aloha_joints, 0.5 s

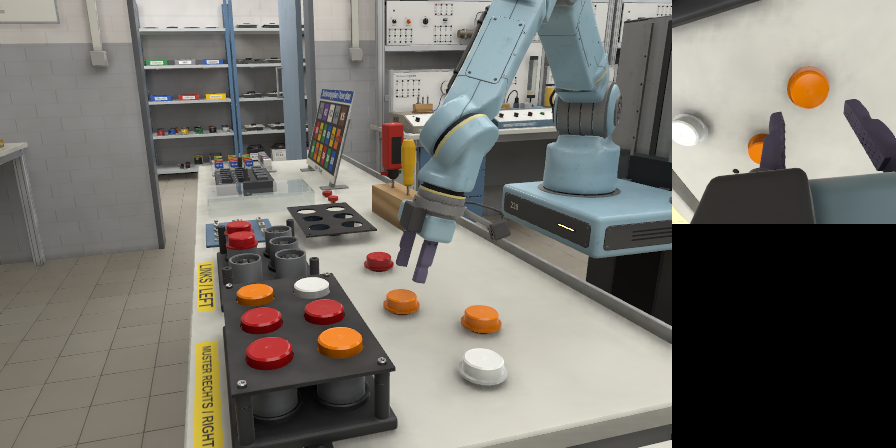R joints -40 51 -6 90 -18 32 36, 575 337 70, 26 -1 -96, 1 -100 1, 55. Torso joints 522. Base. Camera 831 952 335, -21 -94 -28, -97 23 -3
[-0.694, 0.889, -0.103, 1.566, -0.320, 0.562, 0.629, 0.77, 0.522, 0.000, 0.000, 0.000]

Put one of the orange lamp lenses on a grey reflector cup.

[-0.934, 0.925, -0.181, 1.580, -0.297, 0.529, 0.828, 0.77, 0.522, 0.000, 0.000, 0.000]
